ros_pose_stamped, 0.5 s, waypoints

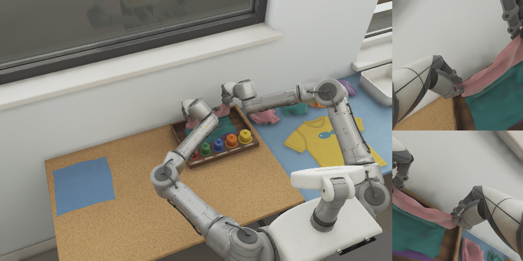R 836 -58 168, 17 0 -98, 98 1 17, 0, tips 17 44 133, 26 53 135, 3 49 134, -11 49 131. L 837 119 131, 17 0 -99, -99 -1 -17, 0, tips 17 -41 135, 25 -53 135, 9 -55 137, -12 -51 132. Base. Camera -309 536 1338, 64 -24 -73, -37 -93 -2
right_pose: {position: {x: 0.8364, y: -0.0584, z: 0.1675}, orientation: {x: 0.703, y: 0.706, z: 0.062, w: 0.061}}
right_gripper: {position: 0.0000}
right_thumb: {thumb_x: 0.0175, thumb_y: 0.0438, thumb_z: 0.1334}
right_index: {index_x: 0.0259, index_y: 0.0533, index_z: 0.1355}
right_middle: {middle_x: 0.0031, middle_y: 0.0493, middle_z: 0.1340}
right_ring: {ring_x: -0.0112, ring_y: 0.0495, ring_z: 0.1309}
left_pose: {position: {x: 0.8373, y: 0.1190, z: 0.1307}, orientation: {x: -0.706, y: 0.703, z: -0.059, w: 0.060}}
left_gripper: {position: 0.0000}
left_thumb: {thumb_x: 0.0168, thumb_y: -0.0406, thumb_z: 0.1348}
left_index: {index_x: 0.0253, index_y: -0.0525, index_z: 0.1352}
left_middle: {middle_x: 0.0093, middle_y: -0.0546, middle_z: 0.1369}
left_ring: {ring_x: -0.0116, ring_y: -0.0514, ring_z: 0.1316}
base: {forward: 0.0000, left: 0.0000, turn_left: 0.000}

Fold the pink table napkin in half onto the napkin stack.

right_pose: {position: {x: 0.8381, y: -0.0590, z: 0.1735}, orientation: {x: 0.703, y: 0.706, z: 0.062, w: 0.061}}
right_thumb: {thumb_x: 0.0211, thumb_y: 0.0745, thumb_z: 0.1177}
right_index: {index_x: 0.0190, index_y: 0.0323, index_z: 0.1251}
right_middle: {middle_x: 0.0052, middle_y: 0.0420, middle_z: 0.1298}
right_ring: {ring_x: -0.0110, ring_y: 0.0518, ring_z: 0.1312}
left_pose: {position: {x: 0.8376, y: 0.1185, z: 0.1344}, orientation: {x: -0.706, y: 0.703, z: -0.062, w: 0.061}}
left_gripper: {position: 0.0006}
left_thumb: {thumb_x: 0.0218, thumb_y: -0.0774, thumb_z: 0.1168}
left_index: {index_x: 0.0194, index_y: -0.0332, index_z: 0.1253}
left_middle: {middle_x: 0.0056, middle_y: -0.0412, middle_z: 0.1294}
left_ring: {ring_x: -0.0116, ring_y: -0.0520, ring_z: 0.1315}
base: {forward: 0.0000, left: -0.0001, turn_left: 0.000}
